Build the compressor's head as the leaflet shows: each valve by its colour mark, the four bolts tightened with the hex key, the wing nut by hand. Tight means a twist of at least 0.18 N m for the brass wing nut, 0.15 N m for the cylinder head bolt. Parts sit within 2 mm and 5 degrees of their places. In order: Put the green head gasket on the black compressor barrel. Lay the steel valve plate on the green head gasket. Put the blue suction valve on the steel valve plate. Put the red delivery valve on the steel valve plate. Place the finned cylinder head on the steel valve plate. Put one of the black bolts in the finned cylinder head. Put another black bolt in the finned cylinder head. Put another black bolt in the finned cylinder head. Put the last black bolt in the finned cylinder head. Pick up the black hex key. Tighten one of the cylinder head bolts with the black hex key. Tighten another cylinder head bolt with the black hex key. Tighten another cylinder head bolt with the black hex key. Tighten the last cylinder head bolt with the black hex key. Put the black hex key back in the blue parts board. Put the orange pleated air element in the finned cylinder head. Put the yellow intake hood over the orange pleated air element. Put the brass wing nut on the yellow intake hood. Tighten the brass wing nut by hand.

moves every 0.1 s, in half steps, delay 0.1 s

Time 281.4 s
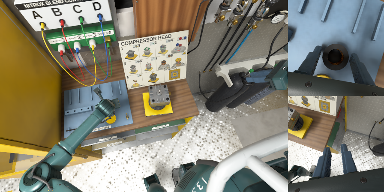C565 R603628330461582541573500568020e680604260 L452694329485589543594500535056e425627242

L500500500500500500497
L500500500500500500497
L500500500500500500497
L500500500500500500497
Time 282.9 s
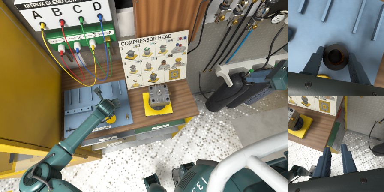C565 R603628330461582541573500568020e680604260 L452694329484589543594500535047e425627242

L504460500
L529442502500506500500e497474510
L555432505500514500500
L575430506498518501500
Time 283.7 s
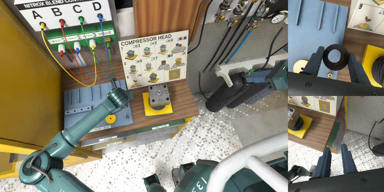C565 R603628330461582541573500568020e680603261 L474669330492589544599500517047e427620250

L588436506500522500500
L588440506500522500500e534474551
L590444507500522500500e539468554
L595454507500522500500
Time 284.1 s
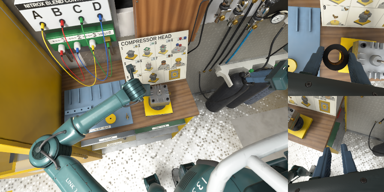C565 R603628330461582541573500568020e680603261 L494656332500589545600500501047e433616261

L595466507500524500500
L586480506502522499500
L569494506502516499500
L546504504502510499500
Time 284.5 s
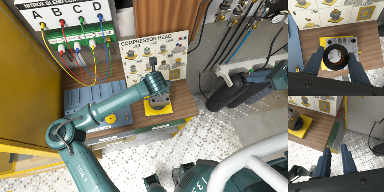C565 R603628330461582541573500568020e680604261 L513649333507589544599500484047e444612272

L526508501502506499500
L511506500
hold
hold
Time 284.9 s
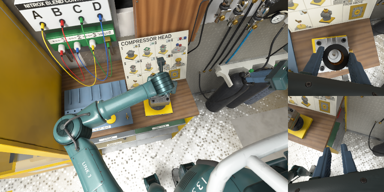C565 R603628330461582541573500568020e680604261 L519650334509589545598500480047e448613275

L500502500
L500506500
L500510500
L500510500
L500510500
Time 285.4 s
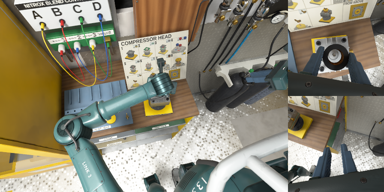C565 R603628330461582541573500568020e680604261 L519652334509589545598500480047e448613275

L500512500
L500512500
L500512500
L500510500
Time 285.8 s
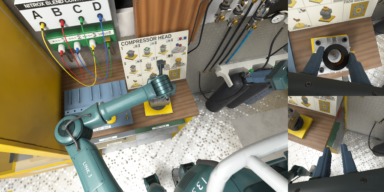C565 R603628330461582541573500568020e680604261 L519654334509589545598500480047e448614275

L500510500
L499510503
L499512503
L500512500
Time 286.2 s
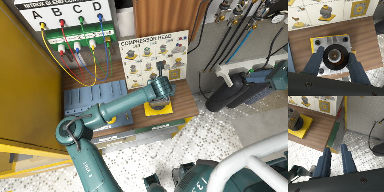C565 R603628330461582541573500568020e680604261 L519657334509589545598500480047e448616275

L500510500
L500510500
L500512500
L500512500
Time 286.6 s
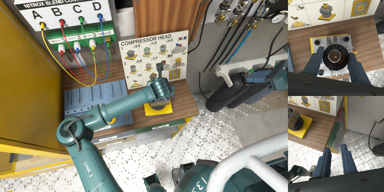C565 R603628330461582541573500568020e680604261 L519659334509589545598500480047e448617274

L500510500
L500510500
L500512500
L500510500
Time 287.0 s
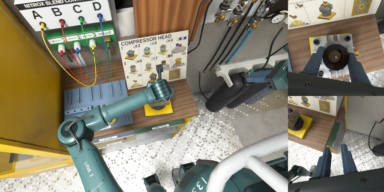C565 R603628330461582541573500568020e680604261 L519662334509589545598500480047e448618274

L500508500499502498500
L502506499
L500504500500500500500
hold
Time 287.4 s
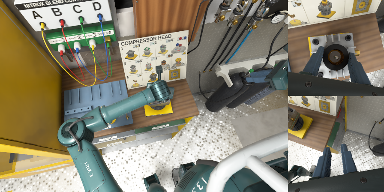C565 R603628330461582541573500568020e680604261 L519664334510589545598500480047e448619274

hold
L500502500500500500521
hold
hold
hold
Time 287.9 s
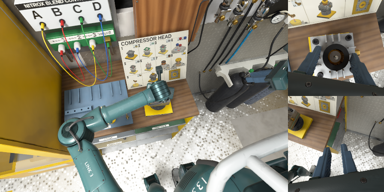C565 R603628330461582541573500568020e680604261 L519664334509589545598500480063e448620274

hold
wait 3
L500480500
L495460498500498500500
L475448490498494501500
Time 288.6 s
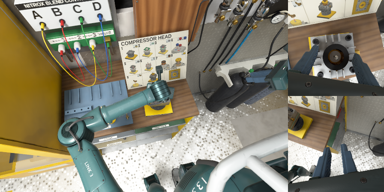C565 R603628330461582541573500568020e680604261 L519662334509589545598500480068e448619274

L446448482498486501500
L420474474497480499500
L405508469496476500500
L404534465496474500500e442508436
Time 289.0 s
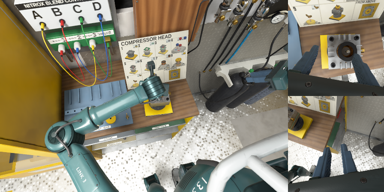C565 R603628330461582541573500568020e680604260 L508653330505589544599499489068e441614269

L406548467498476501500e447512432
L410556470498476501500e457516435
L414560470498476501500
L416562469498478501500
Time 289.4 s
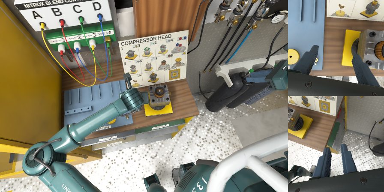C565 R603628330461582541573500568020e680603260 L487662323497590543600499509068e429617254

L416564469498478501500
L416562469500478500500
L419560473500480500500
L431552477500482500500
